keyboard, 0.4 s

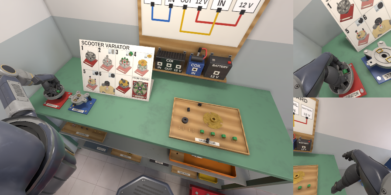R 484 293 89, 0 87 49, 69 -36 63, 96, tips 15 -12 123, 21 106 124, 4 106 125, -13 107 122, -28 104 102. L -505 545 485, 5 100 -1, -22 0 -98, 11, tips 15 -28 124, 15 -65 126, 7 -44 69, -10 -41 61, -21 -39 56. Base. Head 18 52. Camera 1423, 0 78 62, 100 0 0

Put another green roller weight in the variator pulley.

L> d30 r39 s9 k1 l2 x1 middle 0 1 4 ring 0 0 2 little 0 0 2
